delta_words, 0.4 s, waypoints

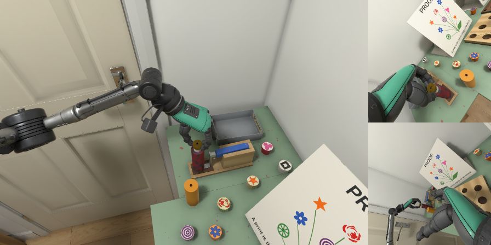R -26 449 -41, -32 -10 94, 91 26 33, 96, tips 15 -12 123, 21 106 124, 4 106 125, -13 107 122, -28 104 102. L -2 540 382, -1 100 1, -98 -1 18, 21, tips 14 -29 124, 24 -65 125, 6 -64 125, -10 -40 58, -21 -40 53. Base. Camera 691, -6 76 65, 100 7 0

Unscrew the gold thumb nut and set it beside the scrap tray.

R right 0 L right 1 down 1 near 1 tipaway 1 ccw 52 tipright 1 close 14t502489497i499506499m500506498r499498498l500499499 B500500500
